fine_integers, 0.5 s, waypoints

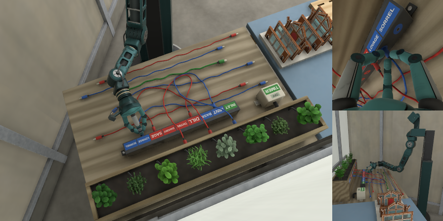R 639 24 46, 63 36 -69, -61 -34 -72, 13, tips 0 -17 152, 12 7 152, -12 7 152. Base. Camera 938 197 1057, -36 -6 -93, -6 100 -4
63900,2423,4591,-20676,12102,-5108,1289,0,-1660,15236,1228,709,15182,-1165,672,15167,0,0,0

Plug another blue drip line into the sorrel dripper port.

61078,1064,7517,-18502,13272,-7336,1859,0,-1719,15234,1492,877,15206,-1561,901,15318,-9,0,-3
